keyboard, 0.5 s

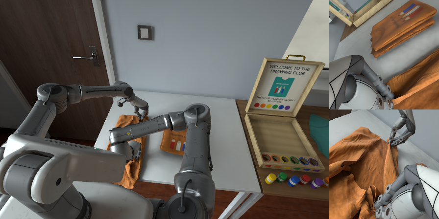R -134 838 503, 1 100 0, 27 0 96, 0, tips 17 42 135, 25 55 136, 4 52 135, -11 51 132. L -114 828 782, -3 100 1, -100 -3 1, 0, tips 17 -41 135, 26 -54 136, 9 -54 137, -12 -52 132. Base. Camera 863, 3 70 72, 100 -4 0

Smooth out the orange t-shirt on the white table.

R> w2
